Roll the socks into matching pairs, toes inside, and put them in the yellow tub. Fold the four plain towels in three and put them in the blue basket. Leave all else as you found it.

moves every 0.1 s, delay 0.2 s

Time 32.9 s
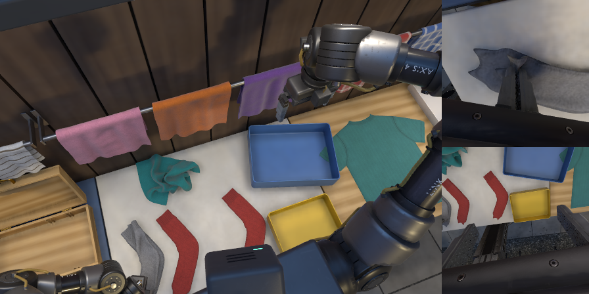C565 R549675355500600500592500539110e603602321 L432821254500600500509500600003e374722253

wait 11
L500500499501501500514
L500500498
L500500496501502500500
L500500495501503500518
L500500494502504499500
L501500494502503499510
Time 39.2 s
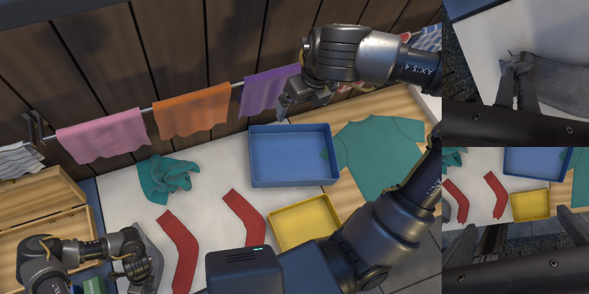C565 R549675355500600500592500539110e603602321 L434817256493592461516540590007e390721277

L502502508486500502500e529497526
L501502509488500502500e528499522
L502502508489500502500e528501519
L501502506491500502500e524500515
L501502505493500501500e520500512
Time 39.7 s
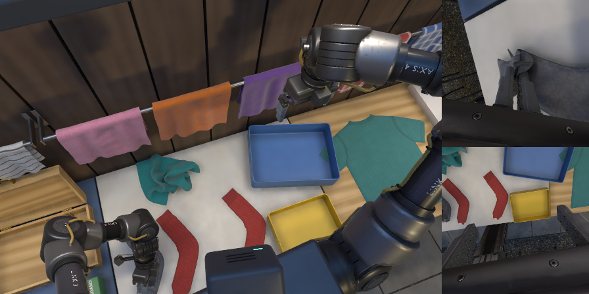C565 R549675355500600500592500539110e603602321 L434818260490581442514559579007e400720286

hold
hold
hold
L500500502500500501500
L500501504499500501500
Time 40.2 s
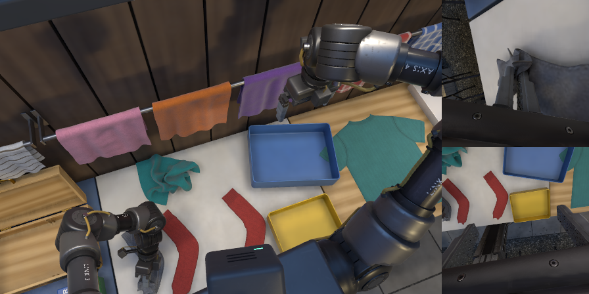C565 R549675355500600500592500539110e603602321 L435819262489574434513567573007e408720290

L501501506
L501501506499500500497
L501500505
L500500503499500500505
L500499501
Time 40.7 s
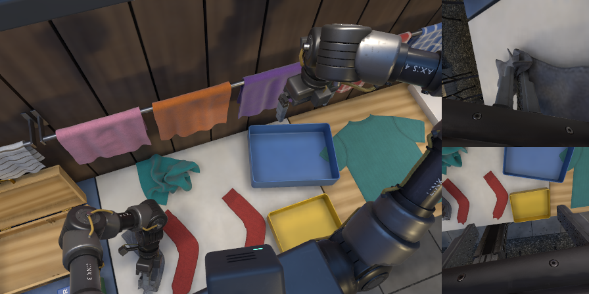C565 R549675355500600500592500539110e603602321 L435819264488573433512568572007e411721292

L500498500500500500515
L500497501
L500497502500500500504
L501496503501500500500
L501495504
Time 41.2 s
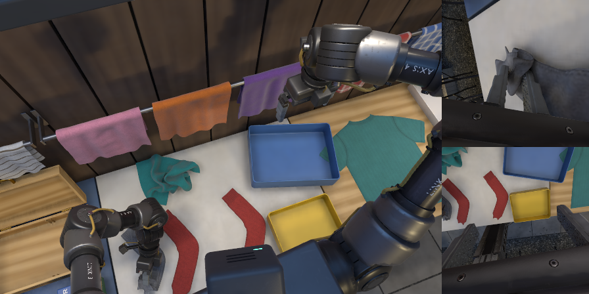C565 R549675355500600500592500539110e603602321 L435818265488573433512568572024e411720292

L501493506503500499500
L501491507505500499504
L502491509507500499500
L502491509509500499503
L501493506510500498500
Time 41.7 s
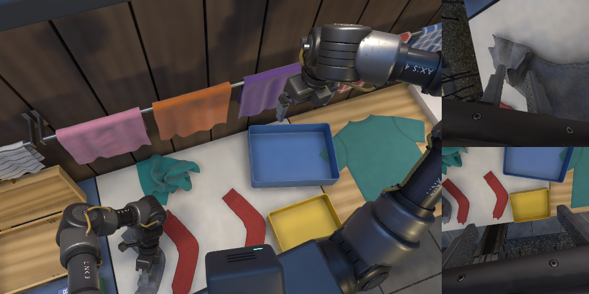C565 R549675355500600500592500539110e603602321 L436815268489577437513564576028e407716293

L501494504510500498506
L500497500512500498500
L499498498514500497506
L498499496517500497500
L499499495519500497506
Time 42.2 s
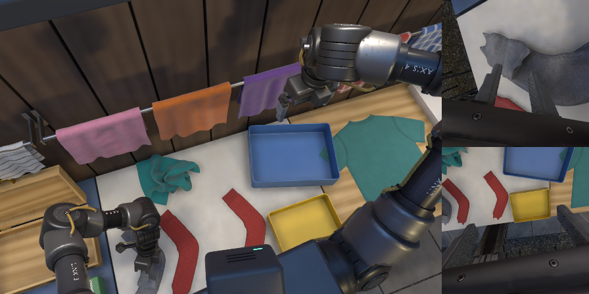C565 R549675355500600500592500539110e603602321 L436812270491587452515549586043e397711289

L500499494519500496500
L499498493518500496506
L499498493518500497500e475507471
L499499493517500497503e476512465
L499499494513500497500e480511468
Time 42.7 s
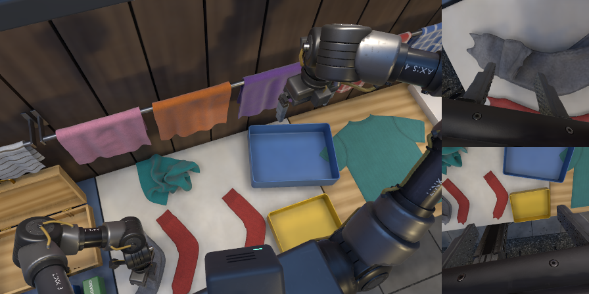C565 R549675355500600500592500539110e603602321 L436812267496598479517522596055e387711281

L499499496510500498500
L499499498506500499500
hold
hold
hold
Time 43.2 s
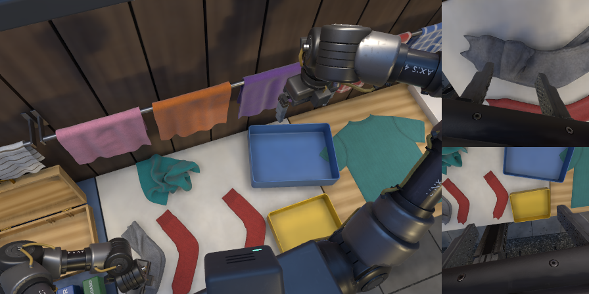C565 R549675355500600500592500539110e603602321 L435811265500600500517500598058e378715268

hold
L499501496500500500496
L499503492501500500489
L498504488
L497505485501500500483
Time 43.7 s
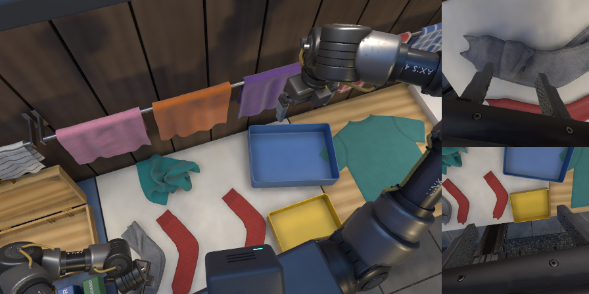C565 R549675355500600500592500539110e603602321 L435811265500600500517500598058e378715268

L496506482501500500500
L496506481501500500493
L496507481501500500500
L496507483502500500496
L496507486
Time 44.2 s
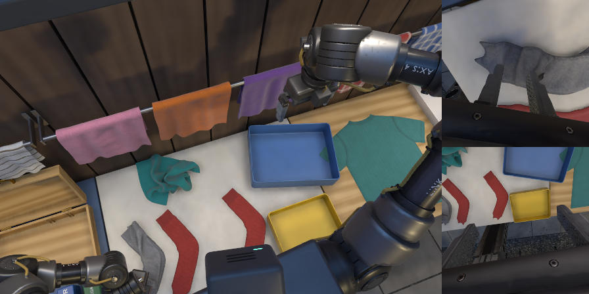C565 R549675355500600500592500539110e603602321 L433814256500600502517498598032e374718258

L497507490501500499500
L498508493
L499508496500500500496
L500508497
L499509498
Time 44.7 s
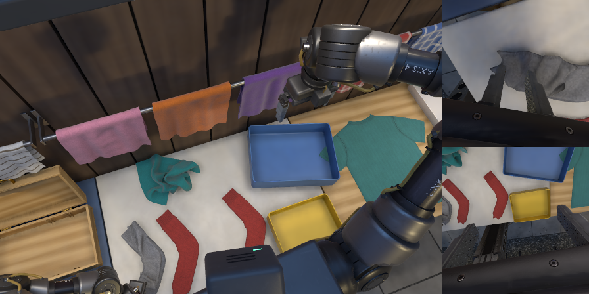C565 R549675355500600500592500539110e603602321 L432818250501600503517497598024e371721249

L499509498
L500507499
L500506500
L500505500
L500503500
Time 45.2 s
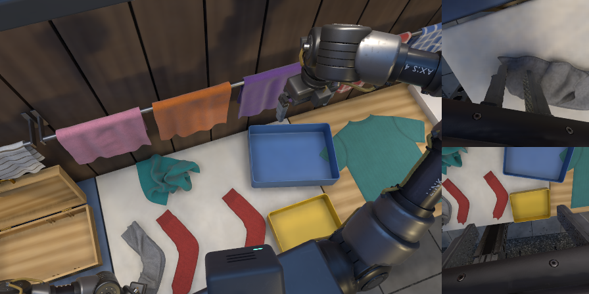C565 R549675355500600500592500539110e603602321 L432822250500600503517497598024e372722247

L500502500
hold
L500501500500500500497
L500502500500500500497
L500501500500500500492
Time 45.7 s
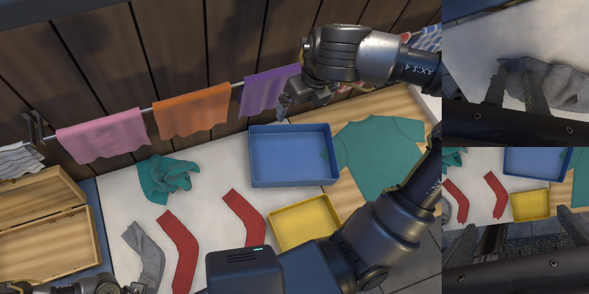C565 R549675355500600500592500539110e603602321 L431823250500600503517497598022e372723247

hold
L500501501501500500495
hold
L500501500501500499497
L500501501
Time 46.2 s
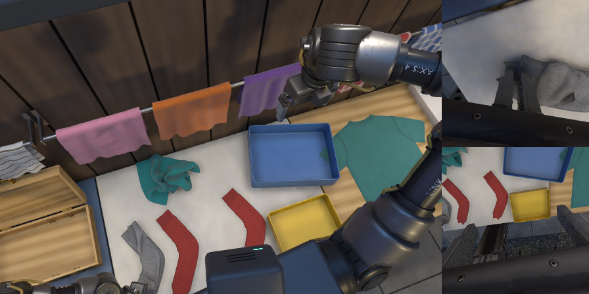C565 R549675355500600500592500539110e603602321 L432823250500600504517496598008e372723247

hold
hold
hold
L500501500501500500490
hold
L500501500
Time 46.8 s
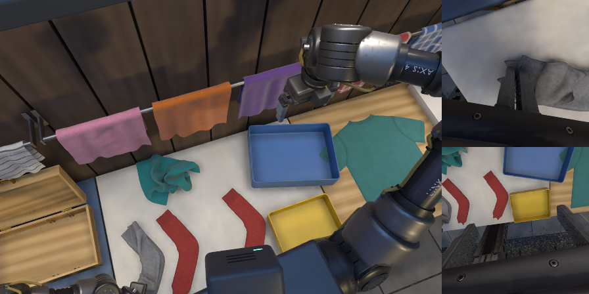C565 R549675355500600500592500539110e603602321 L432823250501600504517495598004e371723246

hold
hold
L501499501497500501500
L501496503494500501500
L501492505491500502500
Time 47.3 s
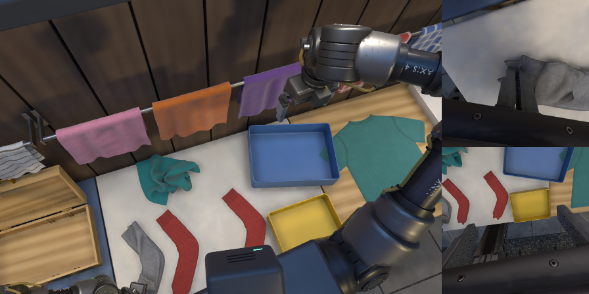C565 R549675355500600500592500539110e603602321 L432823250501600505517495598004e371723245

L501489506489500502500
L501489506487500503500
L501490506486500503500
L501491507486500503500
L501493509486500503500
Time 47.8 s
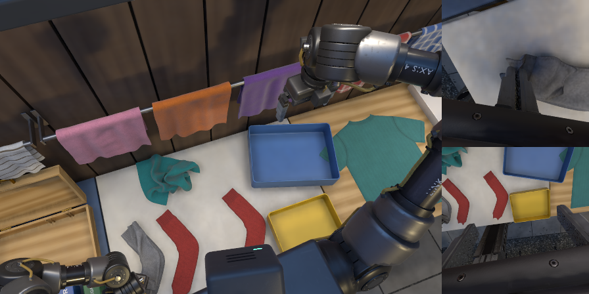C565 R549675355500600500592500539110e603602321 L432819253498599489517511598004e376721259

L502494510486500503500
L502495511486500503500
L502495511486500502500
L502497511487500502500
L502499510488500502500
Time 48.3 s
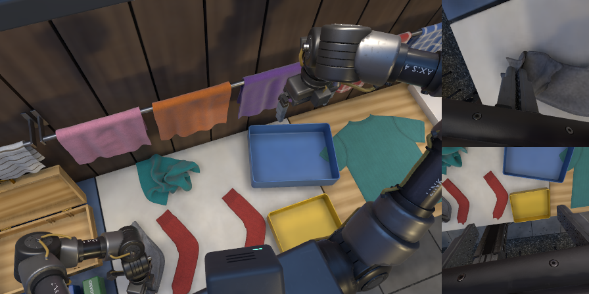C565 R549675355500600500592500539110e603602321 L433816257494594465516535592003e386719275

L502501511489500502500
L502504511489500502500
L502506510489500502500e528501520
L502508509490501502500e529500520
L502507509492501502500e527501517
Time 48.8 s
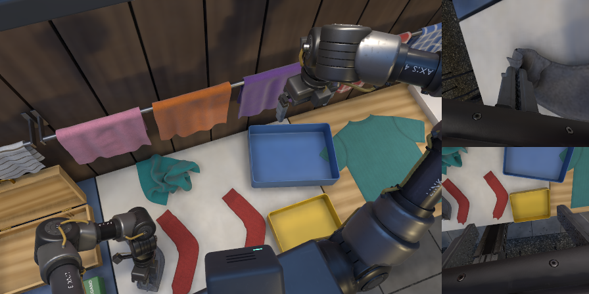C565 R549675355500600500592500539110e603602321 L434816263491583445514556582003e399719286

L501506507494500501500e521504511
L501505506495500501500
hold
hold
hold
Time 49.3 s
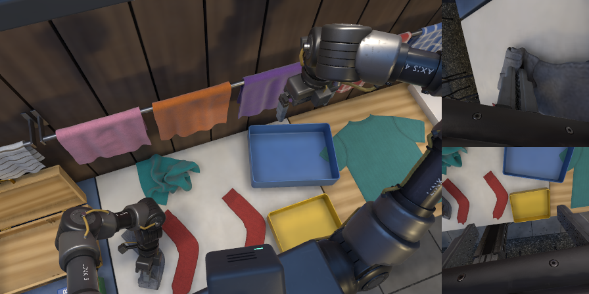C565 R549675355500600500592500539110e603602321 L435819267489577437514564576003e408720291

hold
L500500501500500500515
L500499501500500500507
L500499502
L500499502
L501499503500500500506
L501498503500500500510
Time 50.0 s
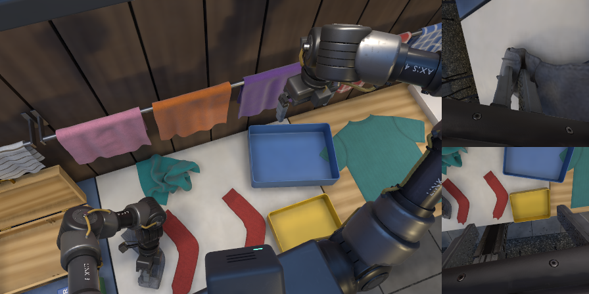C565 R549675355500600500592500539110e603602321 L435819267489577437514564575010e409720291

L501497504
L501496505501500500503
L501494507503500499500
L501492508505500499503
L501491508507500499500
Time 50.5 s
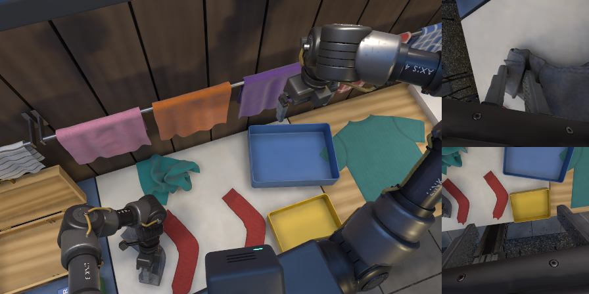C565 R549675355500600500592500539110e603602321 L435818269489577437514564576023e410719292

L501492507508500499504
L501494505508500498500
L501495503509499498506
L500497500511499498500
L499498497513500498508
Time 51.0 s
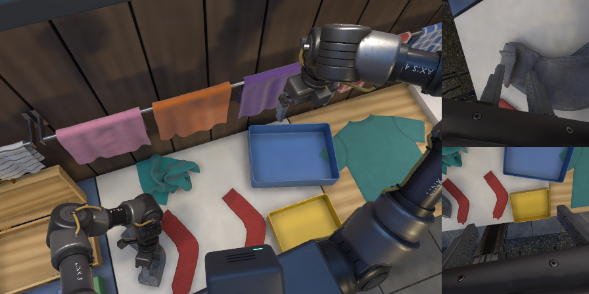C565 R549675355500600500592500539110e603602321 L436814273491585448515553583036e402713291

L499499495516500497500
L500499493518500497508
L499499492518500497500
L500499492518500496506
L499499492517500497500
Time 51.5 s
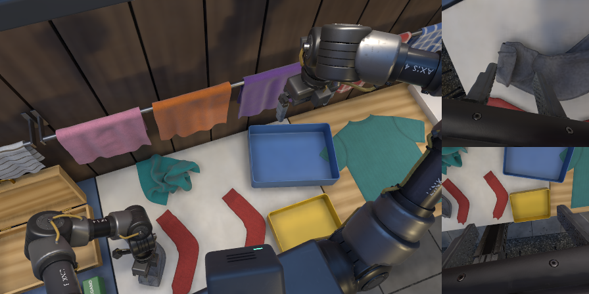C565 R549675355500600500592500539110e603602321 L436813271494595468516532593052e392712285

L499499492515500497504
L499499494512500498500
L499499495510500498500
hold
hold
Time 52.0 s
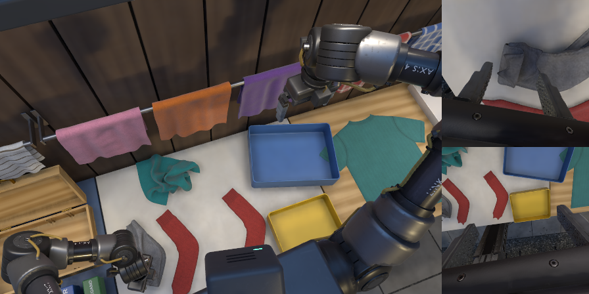C565 R549675355500600500592500539110e603602321 L436812268499600495517505598062e381713273

hold
hold
L501503499502500500497
L501505498503500500492
L501508496505500499500
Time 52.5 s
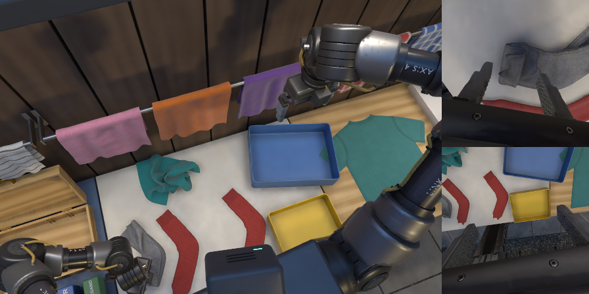C565 R549675355500600500592500539110e603602321 L436812267500600500517500598062e379714270

L501510497506500499496
L500511497506500499500
L501510499505500499500
L500509499504500499500
L501509500503500499497
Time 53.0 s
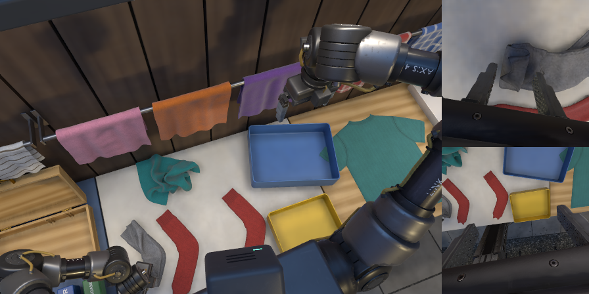C565 R549675355500600500592500539110e603602321 L436817266501600509517491598050e376719261

L500509500502500500500
L500509501502500500500
L500507500
L500505500501500499500
hold
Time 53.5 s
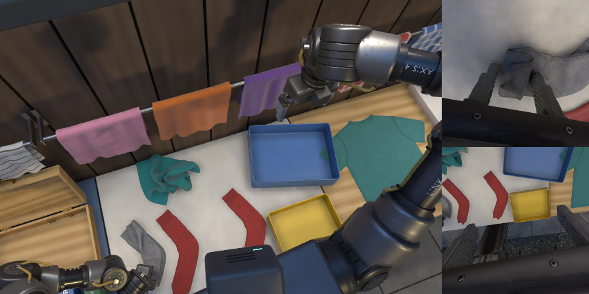C565 R549675355500600500592500539110e603602321 L436821266502599513517487598047e376721257

L500501500501500500503
hold
L500501500500500500494
L500501500
hold
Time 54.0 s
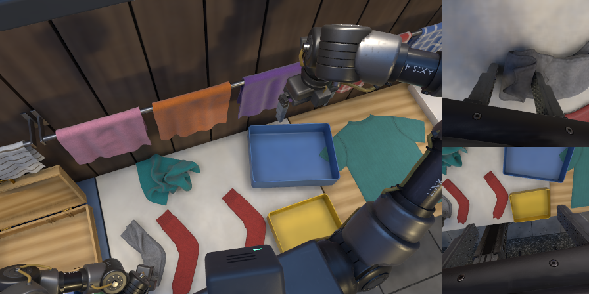C565 R549675355500600500592500539110e603602321 L436822266502599514517486597048e375722256

hold
L500500501500500500496
hold
L500501502500500500496
L501501502
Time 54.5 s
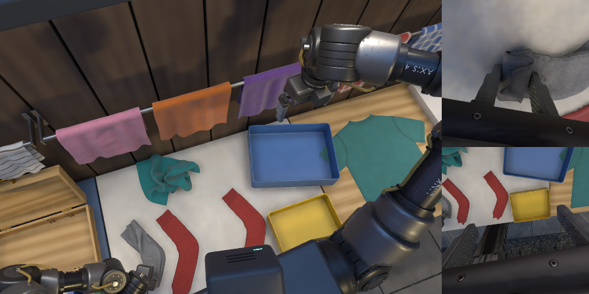C565 R549675355500600500592500539110e603602321 L436823266502599514517486597037e375722256

L501500503500500500496
L501500503497500500500
L501500502494500501497
L501499502490500502500
L500498502487500502497
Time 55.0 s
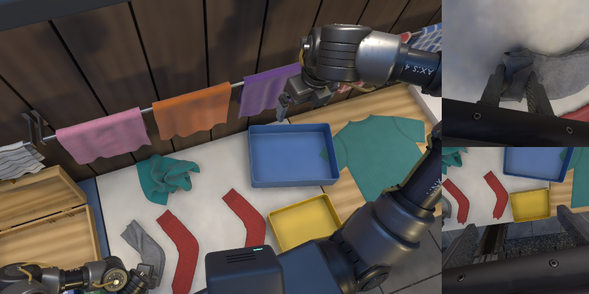C565 R549675355500600500592500539110e603602321 L436823267502599512517487598029e376722258

L500497502486500503500
L500497501486500503497
L500497501488500503500
L499497502490500502497
L500497502492500501500
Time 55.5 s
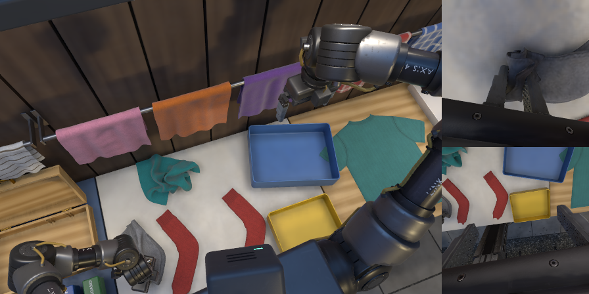C565 R549675355500600500592500539110e603602321 L437821268499600491518510598021e385719273

L500497502493500501500
L500498502494500501500
L500498502495500501500
L501498501497500501500
hold
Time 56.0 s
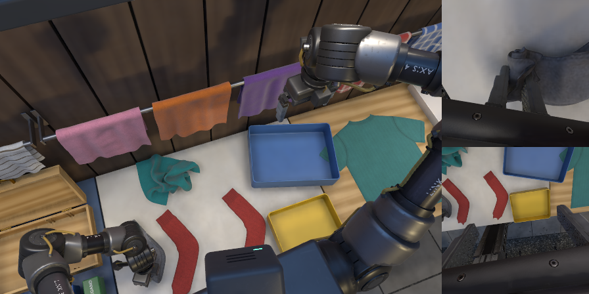C565 R549675355500600500592500539110e603602321 L437820269497598479517521596018e388718277

hold
hold
L500500500499500500496
L500500500499500500491
L500500501499500500500
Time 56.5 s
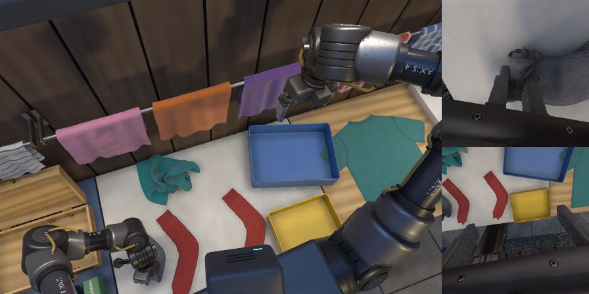C565 R549675355500600500592500539110e603602321 L437820269496597476517524596018e390718279

L501499502498500500494
L501499502498500500500
L501499502497500501500
L500499502497500501500
L500499503496500501500
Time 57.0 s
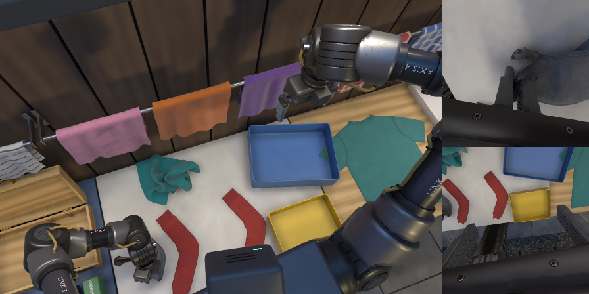C565 R549675355500600500592500539110e603602321 L437819270495596473517528595007e391718280

L500499504495500501500
L501499505492500501500
L501499505490500502500
L501498506488500502500
L501498506487500502500
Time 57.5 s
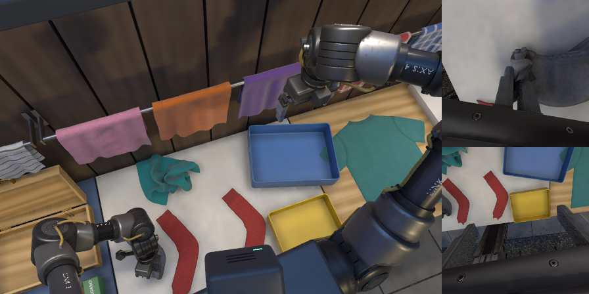C565 R549675355500600500592500539110e603602321 L437819272494593464516537592007e395718283

L501498506487500502500
L502499506488500503500e529499518
L501500506489500502500e532498520
L501501507489500502500e533500516
L501502507490500502500e533505512
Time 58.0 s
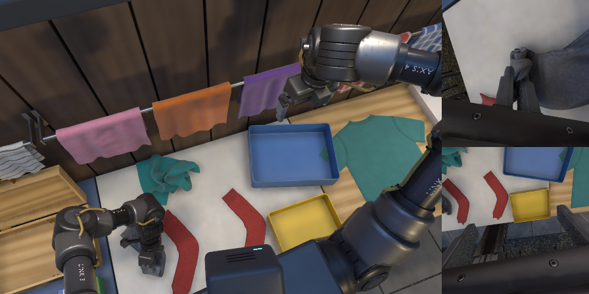C565 R549675355500600500592500539110e603602321 L438818275490582443514558581007e409718293

L501502506491500502500e530506509
L501502505493500501500e525504507
hold
hold
hold
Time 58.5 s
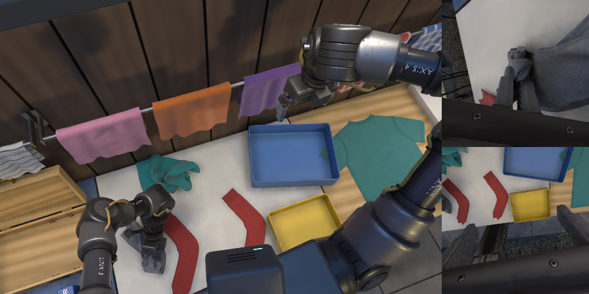C565 R549675355500600500592500539110e603602321 L438819278489573433513568572007e422720297

hold
hold
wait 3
L499500502
L499500504499500500500
L499501506
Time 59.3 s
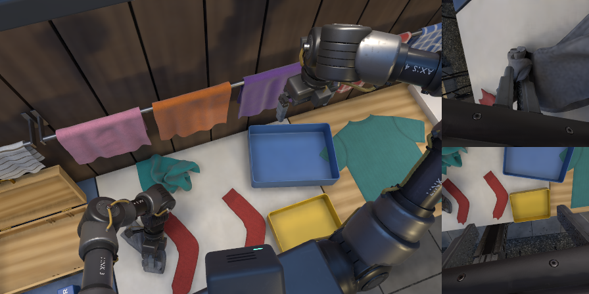C565 R549675355500600500592500539110e603602321 L438819278489573433513568572007e422720297

L500501506498500501500
L500500505
L500499503500501500507
L500498502
L500498502501500500510
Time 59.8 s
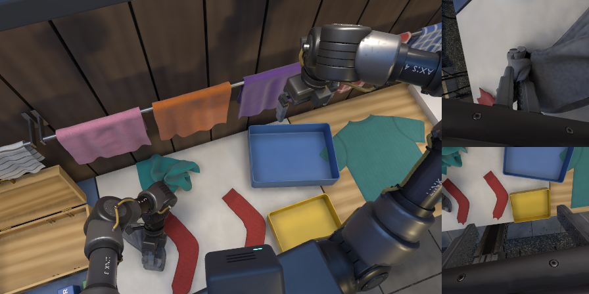C565 R549675355500600500592500539110e603602321 L438819280488572431512570571007e426720298

L500498503
L500497503502500500504
L500495504503500499500
L500493506505500499503
L500491508507500499500
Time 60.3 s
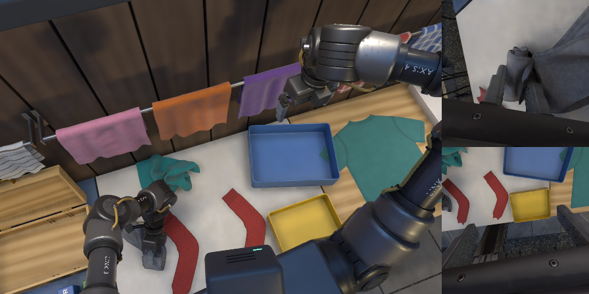C565 R549675355500600500592500539110e603602321 L438818282488573433513568572025e424718298

L500490508509500498504
L500490508510500498500
L500491507511500498506
L500494503513500498500
L501496499515500497508
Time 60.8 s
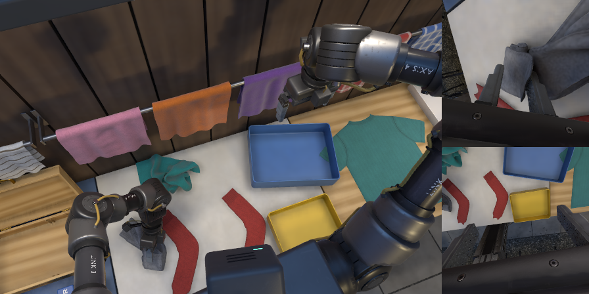C565 R549675355500600500592500539110e603602321 L438814286490582444514557581038e413711298

L500497496516500497500
L500498494518500496509
L499498491519500496500
L499498490519500496507
L500498490518500497500
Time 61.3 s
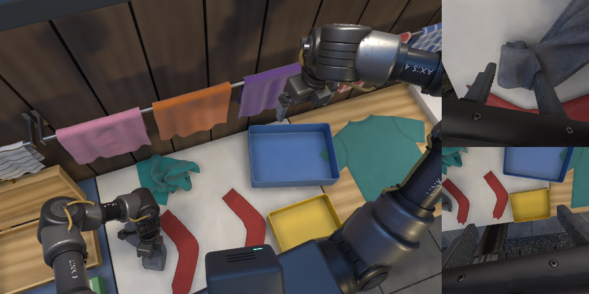C565 R549675355500600500592500539110e603602321 L438812285493594466517535592055e400707293

L500498490517499497504
L500498492514499497500
L499499495510500498500
L500499497505500499500
L500500499
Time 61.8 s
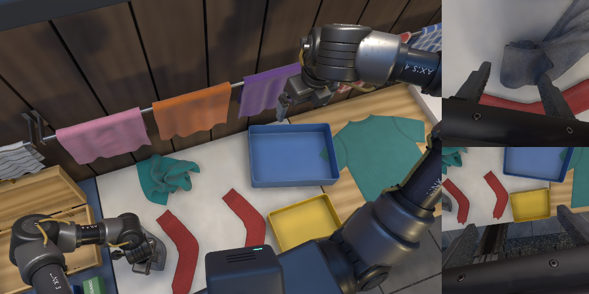C565 R549675355500600500592500539110e603602321 L438811280499600495517505598066e386708282

hold
L500500500500500500500
hold
hold
hold
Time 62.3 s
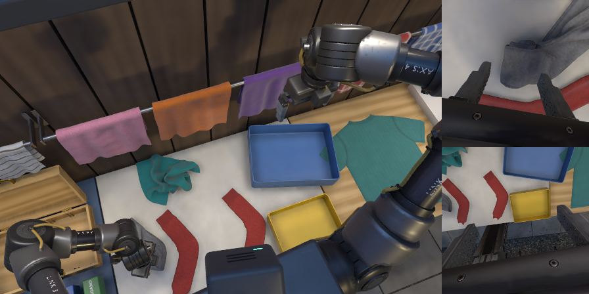C565 R549675355500600500592500539110e603602321 L438811280500600500517500599066e384709280

hold
L501501501501498500505
L502503503501496500513
L503504504502493500500
L503505505502492500511
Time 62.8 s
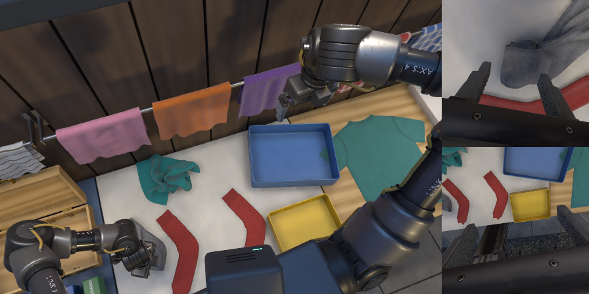C565 R549675355500600500592500539110e603602321 L438811280500600500516500599066e384709280

L503506506503491500500
L503507506503491500504
L503508504502493500500
L502508503501495500500
L501509502
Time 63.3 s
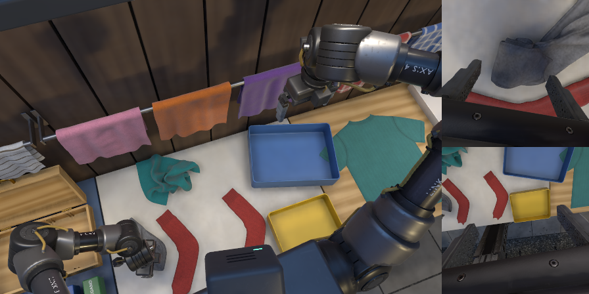C565 R549675355500600500592500539110e603602321 L439813282500600504503496600091e385712279

L500511500501499499497
L500511499
L500510499500500500493
L500508499
L500506499500500500495
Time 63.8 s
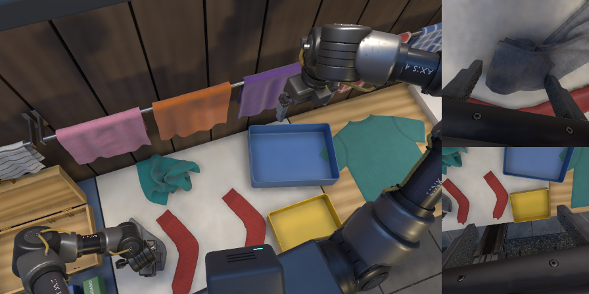C565 R549675355500600500592500539110e603602321 L440819283500600505498495600084e386716277

L500504499
L500504499500500500492
L500503498500500500494
L500502498500500500494
L500500498
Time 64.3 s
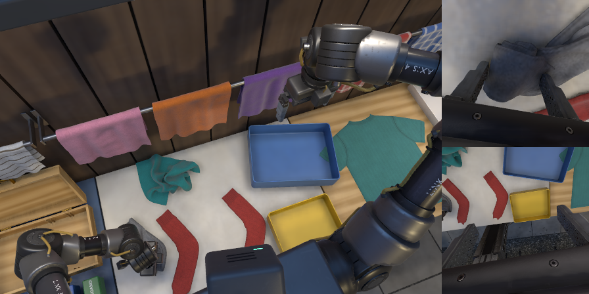C565 R549675355500600500592500539110e603602321 L440822283500600505498495600071e387718276

L500500497501500500490
L500500497501500500490
L500500496501500500490
L500500496501500500500
L500500496501500500492
